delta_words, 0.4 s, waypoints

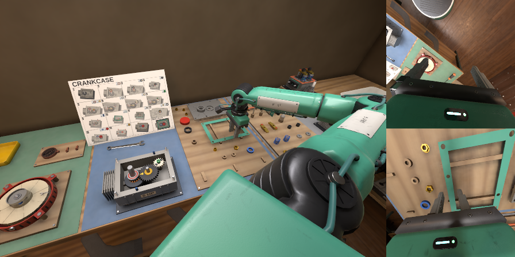R 192 553 576, -1 100 0, -33 0 95, 34. L -518 169 -49, 0 100 0, -66 0 -75, 110. Base. Head -49 42. Camera 598, 0 68 74, 100 0 0

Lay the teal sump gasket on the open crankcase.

R right 4 down 1 away 2 cw 1 L right 0 tipaway 0 B500500500 E501500
